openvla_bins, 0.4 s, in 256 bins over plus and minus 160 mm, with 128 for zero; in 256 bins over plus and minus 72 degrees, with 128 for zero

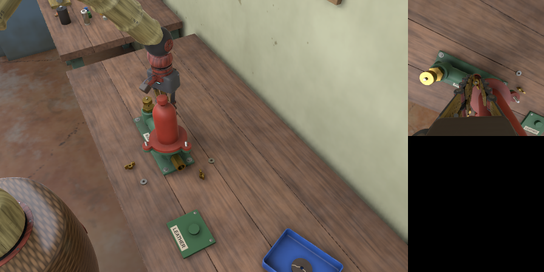R -118 -73 1155, 3 69 72, 83 39 -41, 20. Camera 902, -3 -69 -72

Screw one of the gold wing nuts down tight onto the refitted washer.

128 130 130 128 122 122 39
